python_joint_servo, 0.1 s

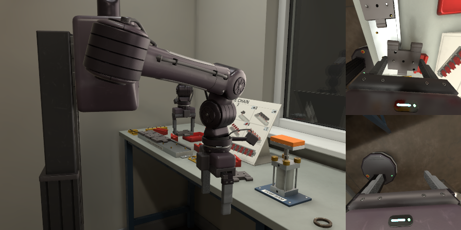R joints 102 98 -118 131 -79 -12 -62, 284 -369 138, -1 0 -100, 7 -100 0, 110. L joints 84 78 -103 84 -71 1 14, 422 507 103, 0 0 -100, 99 14 0, 84. Torso joints 794. Base. Camera 31 -1068 471, 20 96 -17, 98 -21 0
right.servo_j([1.776, 1.704, -2.058, 2.285, -1.376, -0.203, -1.074])
right.gripper.move(0.110)
left.servo_j([1.459, 1.369, -1.792, 1.472, -1.239, 0.013, 0.245])
left.gripper.move(0.084)
torso.move(0.794)
base.move(0.000, 0.000, 0.000)

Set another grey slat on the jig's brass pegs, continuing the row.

left.servo_j([1.415, 1.471, -1.796, 1.538, -1.192, 0.000, 0.282])
left.gripper.move(0.074)
